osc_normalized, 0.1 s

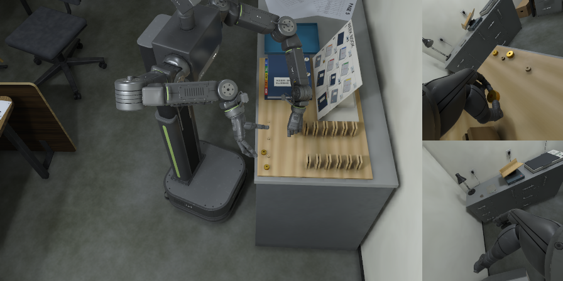R 496 -345 516, 83 20 -53, -4 -91 -41, 81, tips 13 -10 103, 18 89 104, 3 90 105, -11 90 102, -24 88 86. L 496 44 60, -1 4 -100, -13 99 4, 11, tips 15 -22 91, 14 -55 92, 5 -38 53, -8 -35 47, -18 -35 43. Base. Camera 765 -1049 1624, -31 48 -82, 89 44 -8

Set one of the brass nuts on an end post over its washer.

[0.000, 0.000, 0.000, 0.000, 0.000, 0.000, -1.00, 0.000, 0.000, 0.000, 0.000, 0.000, 0.000, 0.000, 0.000, 0.000, 0.000, 0.000, 0.000, 0.000, 0.000, 0.000, -0.051, 0.125, 0.047, 0.045, 0.002, 0.034, 1.00, 0.000, 0.000, 0.000, 0.000, 0.000, 0.000, 0.000, 0.000, 0.000, 0.000, 0.000, 0.000, 0.000, 0.000, 0.000, 0.000, 0.000, 0.000]
